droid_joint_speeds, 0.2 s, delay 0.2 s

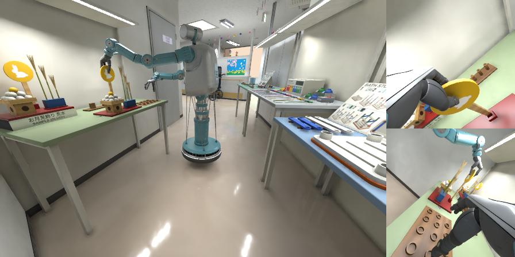R joints 62 -1 -36 47 79 -67 -61, 582 56 876, -5 35 -94, 18 92 34, 96, tips 15 -9 124, 21 103 125, 4 103 125. L joints 81 29 -1 48 23 -84 -17, 676 479 1063, 4 2 -100, -100 -4 -4, 5, tips 15 -35 124, 21 -54 126, 5 -56 125. Torso joints 284. Base. Camera -399 1426 1036, 31 -88 -37, -95 -33 -1

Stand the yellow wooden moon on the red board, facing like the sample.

[0.00, 0.00, 0.00, 0.00, 0.00, 0.00, 0.00, 0.00, 0.000, 0.000, 0.000, 0.000, 0.000, 0.000, 0.000, 0.000, 0.000, 0.04, -0.01, -0.02, -0.07, -0.02, 0.00, -0.01, 1.00, 0.000, 0.000, 0.000, 0.000, 0.000, 0.000, 0.000, 0.000, 0.000, 0.000, 0.000, 0.000, 0.00]
